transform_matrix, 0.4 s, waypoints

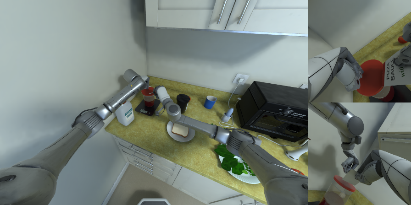R 742 -1 225, 79 35 -50, 46 20 87, 0, tips 17 44 134, 18 54 135, 7 48 68, -11 46 60. L 851 58 185, 23 -11 -97, -88 41 -25, 0, tips 22 -47 87, 19 -52 134, 6 -47 81, -11 -43 72. Base. Head 0 41. Camera 143 0 655, 75 0 -66, 0 -100 0
right matrix: -0.404 0.456 0.793 0.742 0.915 0.204 0.348 -0.001 -0.003 0.866 -0.500 0.225; gripper: 0.000; thumb: 0.017 0.044 0.134; index: 0.018 0.054 0.135; middle: 0.007 0.048 0.068; ring: -0.011 0.046 0.060
left matrix: -0.422 -0.877 0.229 0.851 -0.907 0.408 -0.109 0.058 0.002 -0.254 -0.967 0.185; gripper: 0.000; thumb: 0.022 -0.047 0.087; index: 0.019 -0.052 0.134; middle: 0.006 -0.047 0.081; ring: -0.011 -0.043 0.072
base: 0.000 0.000 0.000
head: 0.001 0.721

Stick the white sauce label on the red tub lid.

right matrix: -0.403 0.456 0.794 0.797 0.915 0.204 0.348 0.027 -0.004 0.866 -0.499 0.226; thumb: 0.017 0.067 0.124; index: 0.024 0.025 0.120; ring: -0.011 0.045 0.061
left matrix: -0.553 -0.812 0.189 0.869 -0.833 0.537 -0.132 0.075 0.006 -0.230 -0.973 0.194; thumb: 0.023 -0.048 0.086; index: 0.018 -0.051 0.135; ring: -0.011 -0.043 0.071
